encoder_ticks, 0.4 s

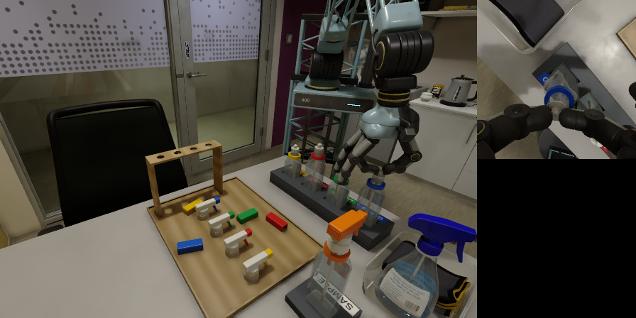R joints -7 34 9 101 3 45 92, 708 186 198, -3 12 -99, 15 -98 -13, 6, tips 0 -17 158, 30 94 176, 0 13 159, -30 95 176. Torso joints 487. Base. Camera 1329 19 508, -84 -29 -47, -33 94 2
1974,2437,2146,3196,2088,2560,3099,6,0,-17,158,30,94,176,0,13,159,-30,95,176,487,0,0,2048

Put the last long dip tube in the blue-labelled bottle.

1973,2434,2146,3195,2088,2564,3099,18,0,-24,158,30,105,170,0,20,160,-30,104,171,487,0,0,2048
